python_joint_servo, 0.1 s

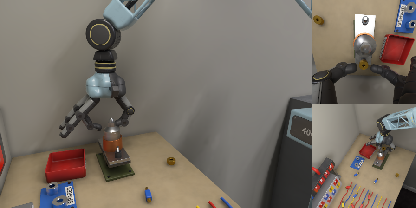R joints 45 36 19 102 -14 43 -27, 644 -331 96, 3 1 -100, 99 16 3, 34, tips 0 -30 158, 30 125 157, 0 27 160, -30 124 157. Torso joints 502. Camera 666 325 368, -25 -92 -29, -97 26 0
arm.servo_j([0.780, 0.626, 0.338, 1.787, -0.253, 0.749, -0.477])
arm.gripper.move(0.034)
arm.move_thumb(0.000, -0.030, 0.158)
arm.move_index(0.030, 0.125, 0.157)
arm.move_middle(0.000, 0.027, 0.160)
arm.move_ring(-0.030, 0.124, 0.157)
torso.move(0.502)

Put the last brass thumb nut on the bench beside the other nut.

arm.servo_j([0.781, 0.629, 0.339, 1.786, -0.254, 0.748, -0.481])
arm.gripper.move(0.026)
arm.move_thumb(0.000, -0.024, 0.158)
arm.move_index(0.030, 0.124, 0.157)
arm.move_middle(0.000, 0.022, 0.160)
